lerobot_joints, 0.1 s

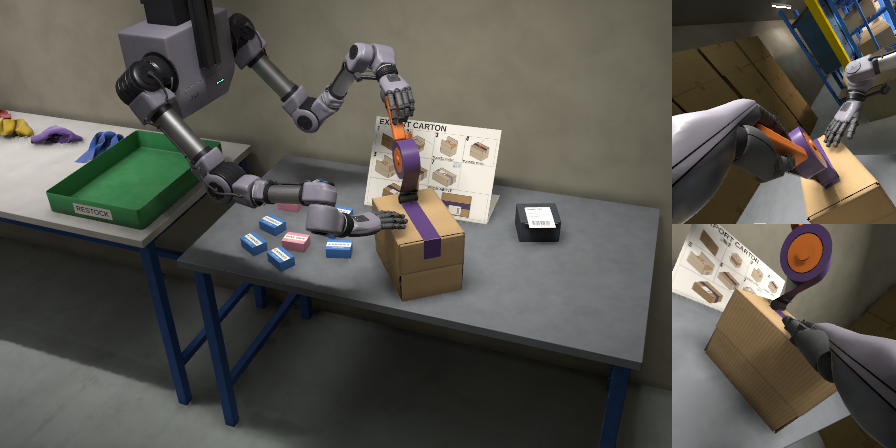R joints 38 -1 62 50 -73 -65, 659 -103 940, 16 30 -94, 45 83 34, 30, tips 56 104 74, 30 143 97, 5 153 102, -20 145 98, -44 123 85. L joints 34 9 110 51 -87 -24, 608 163 1183, 31 -35 -88, -59 66 -47, 16, tips 15 -37 123, 22 -68 125, 5 -68 125, -12 -60 122, -31 -61 109. Torso joints 541. Base. Camera 1409 -1553 2043, -43 73 -54, 88 47 -7
{"right_j1.pos": 37.8, "right_j2.pos": -0.8, "right_j3.pos": 62.3, "right_j4.pos": 49.9, "right_j5.pos": -72.5, "right_j6.pos": -64.7, "right_grip.pos": 31, "right_thumb_x.pos": 55.9, "right_thumb_y.pos": 103.7, "right_thumb_z.pos": 74.4, "right_index_x.pos": 30.3, "right_index_y.pos": 143.2, "right_index_z.pos": 96.9, "right_middle_x.pos": 5.0, "right_middle_y.pos": 153.4, "right_middle_z.pos": 101.8, "right_ring_x.pos": -20.1, "right_ring_y.pos": 144.7, "right_ring_z.pos": 97.8, "right_little_x.pos": -44.4, "right_little_y.pos": 122.5, "right_little_z.pos": 84.9, "left_j1.pos": 33.7, "left_j2.pos": 8.9, "left_j3.pos": 110.2, "left_j4.pos": 50.8, "left_j5.pos": -87.1, "left_j6.pos": -23.7, "left_grip.pos": 17, "left_thumb_x.pos": 15.4, "left_thumb_y.pos": -36.7, "left_thumb_z.pos": 123.5, "left_index_x.pos": 22.3, "left_index_y.pos": -67.8, "left_index_z.pos": 125.3, "left_middle_x.pos": 5.0, "left_middle_y.pos": -68.1, "left_middle_z.pos": 124.6, "left_ring_x.pos": -11.9, "left_ring_y.pos": -60.2, "left_ring_z.pos": 121.7, "left_little_x.pos": -31.1, "left_little_y.pos": -61.5, "left_little_z.pos": 109.1, "t1.pos": 541.2, "forward.pos": 0.0, "left.pos": 0.0, "turn_left.pos": 0.0}

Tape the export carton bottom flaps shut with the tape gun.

{"right_j1.pos": 38.4, "right_j2.pos": -1.2, "right_j3.pos": 57.9, "right_j4.pos": 50.4, "right_j5.pos": -69.8, "right_j6.pos": -67.6, "right_grip.pos": 31, "right_thumb_x.pos": 56.1, "right_thumb_y.pos": 103.9, "right_thumb_z.pos": 74.9, "right_index_x.pos": 30.7, "right_index_y.pos": 142.7, "right_index_z.pos": 97.3, "right_middle_x.pos": 5.0, "right_middle_y.pos": 153.0, "right_middle_z.pos": 102.5, "right_ring_x.pos": -19.7, "right_ring_y.pos": 144.5, "right_ring_z.pos": 98.1, "right_little_x.pos": -44.6, "right_little_y.pos": 122.4, "right_little_z.pos": 85.0, "left_j1.pos": 30.3, "left_j2.pos": 14.2, "left_j3.pos": 113.1, "left_j4.pos": 55.7, "left_j5.pos": -84.5, "left_j6.pos": -22.0, "left_grip.pos": 1, "left_thumb_x.pos": 20.7, "left_thumb_y.pos": -68.8, "left_thumb_z.pos": 106.8, "left_index_x.pos": 20.2, "left_index_y.pos": -44.6, "left_index_z.pos": 117.3, "left_middle_x.pos": 5.0, "left_middle_y.pos": -55.0, "left_middle_z.pos": 120.3, "left_ring_x.pos": -12.0, "left_ring_y.pos": -59.5, "left_ring_z.pos": 121.7, "left_little_x.pos": -31.2, "left_little_y.pos": -60.9, "left_little_z.pos": 109.1, "t1.pos": 541.0, "forward.pos": 0.0, "left.pos": -0.1, "turn_left.pos": 0.0}
